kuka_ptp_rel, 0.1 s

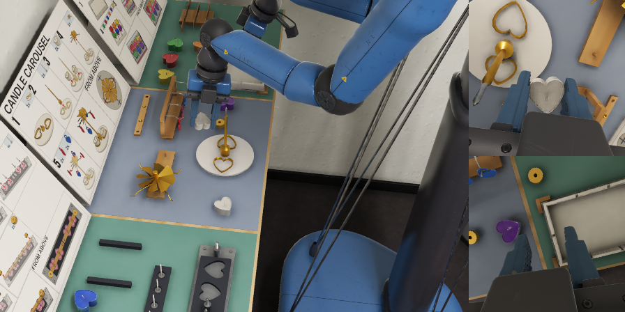R joints 9 -16 113 2 -75 -4, 417 -263 947, 38 -3 -93, -10 -100 -1, 40. L joints -35 16 75 -10 -90 133, 476 -15 917, 12 14 -98, 98 13 13, 37. Torso joints 845. Base. Camera 296 1131 1954, 6 -71 -70, -99 -12 3

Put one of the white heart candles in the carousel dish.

R: PTP_REL {A1 0.02, A2 0.77, A3 -0.50, A4 -0.89, A5 0.00, A6 1.38}
L: PTP_REL {A1 -2.28, A2 0.56, A3 -3.30, A4 -1.11, A5 0.36, A6 -3.17}
L: GRIP(33.9)
